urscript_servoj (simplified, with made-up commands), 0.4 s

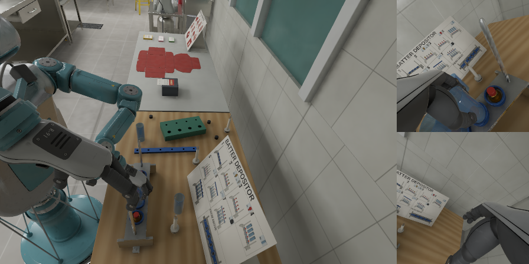R joints 121 31 -50 73 66 -114 32, 553 -250 543, 0 0 -100, 100 0 0, 96, tips 15 -12 123, 21 106 124, 4 106 125. L joints 86 11 -90 103 38 -92 99, 499 -30 133, 3 -8 -100, -99 -10 -2, 33, tips 16 -21 124, 24 -69 126, 6 -70 125. Torso joints 261. Base. Camera 707 -406 856, -4 73 -69, 98 16 11
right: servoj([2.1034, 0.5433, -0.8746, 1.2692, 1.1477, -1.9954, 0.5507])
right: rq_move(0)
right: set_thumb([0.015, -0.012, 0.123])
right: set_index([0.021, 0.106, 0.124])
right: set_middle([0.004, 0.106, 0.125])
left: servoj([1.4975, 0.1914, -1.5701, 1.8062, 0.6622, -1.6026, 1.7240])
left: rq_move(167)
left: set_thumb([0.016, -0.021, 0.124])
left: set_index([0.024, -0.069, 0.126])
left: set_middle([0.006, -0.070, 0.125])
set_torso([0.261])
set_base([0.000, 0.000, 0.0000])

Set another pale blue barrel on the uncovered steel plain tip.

left: rq_move(161)
left: set_thumb([0.016, -0.020, 0.124])
left: set_index([0.024, -0.070, 0.126])
left: set_middle([0.006, -0.071, 0.125])
